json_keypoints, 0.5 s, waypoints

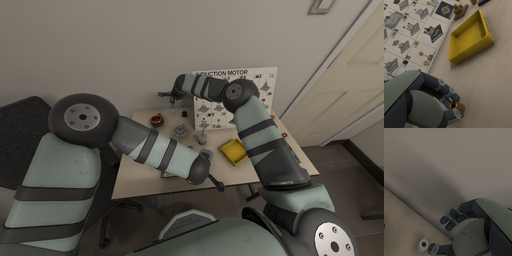R 706 -73 81, 5 25 -97, 98 -18 0, 32, tips 13 17 104, 20 62 105, 5 61 105, -8 34 56. L 332 -148 33, 7 -4 -100, -77 64 -8, 8, tips 13 -28 104, 21 -48 105, 5 -49 105, -9 -35 48. Base. Head -16 51. Camera 129 -23 562, 61 -18 -78, -28 -96 0
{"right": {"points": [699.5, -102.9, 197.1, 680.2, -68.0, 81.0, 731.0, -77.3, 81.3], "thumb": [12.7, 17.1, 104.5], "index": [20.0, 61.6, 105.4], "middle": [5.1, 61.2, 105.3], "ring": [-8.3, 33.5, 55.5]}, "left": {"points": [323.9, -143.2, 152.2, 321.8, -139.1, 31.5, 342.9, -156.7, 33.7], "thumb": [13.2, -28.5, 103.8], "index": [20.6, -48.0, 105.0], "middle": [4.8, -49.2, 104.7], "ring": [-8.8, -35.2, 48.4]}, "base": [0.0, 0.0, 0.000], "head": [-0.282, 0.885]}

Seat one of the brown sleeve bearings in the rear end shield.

{"right": {"points": [699.2, -102.2, 197.5, 679.6, -67.6, 81.3, 730.8, -76.8, 81.6], "thumb": [12.8, 17.4, 104.5], "index": [19.6, 62.0, 105.4], "middle": [5.1, 61.4, 105.3], "ring": [-9.1, 33.5, 55.6]}, "left": {"points": [342.5, -66.9, 224.0, 343.3, -65.1, 103.6, 358.8, -77.7, 105.2], "thumb": [15.2, -46.6, 96.8], "index": [18.2, -39.1, 101.4], "middle": [4.5, -39.9, 100.3], "ring": [-8.8, -36.4, 47.1]}, "base": [-0.1, -0.1, 0.000]}
